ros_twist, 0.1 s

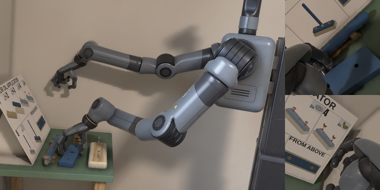R 805 -134 220, -1 0 -100, 99 17 -1, 17, tips 17 23 108, 26 70 108, 6 44 75, -13 40 67. L 641 75 18, -1 0 -100, -97 -24 1, 46, tips 17 -15 124, 26 -78 125, 6 -78 124, -15 -78 121. Base. Camera 93 1247 527, 23 -95 -19, -96 -26 11

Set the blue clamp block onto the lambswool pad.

right_twist: {linear: {x: 0.000, y: 0.000, z: 0.000}, angular: {x: 0.00, y: 0.00, z: 0.00}}
right_gripper: {position: 0.017}
right_thumb: {thumb_x: 0.000, thumb_y: 0.000, thumb_z: 0.000}
right_index: {index_x: 0.000, index_y: 0.000, index_z: 0.000}
right_middle: {middle_x: 0.000, middle_y: 0.000, middle_z: 0.000}
right_ring: {ring_x: 0.000, ring_y: 0.000, ring_z: 0.000}
left_twist: {linear: {x: -0.010, y: 0.002, z: 0.054}, angular: {x: 0.00, y: 0.00, z: 0.05}}
left_gripper: {position: 0.031}
left_thumb: {thumb_x: 0.000, thumb_y: 0.000, thumb_z: 0.000}
left_index: {index_x: 0.000, index_y: 0.000, index_z: 0.000}
left_middle: {middle_x: 0.000, middle_y: 0.000, middle_z: 0.000}
left_ring: {ring_x: 0.000, ring_y: 0.000, ring_z: 0.000}
cmd_vel: {linear: {x: 0.000, y: 0.000}, angular: {z: 0.00}}
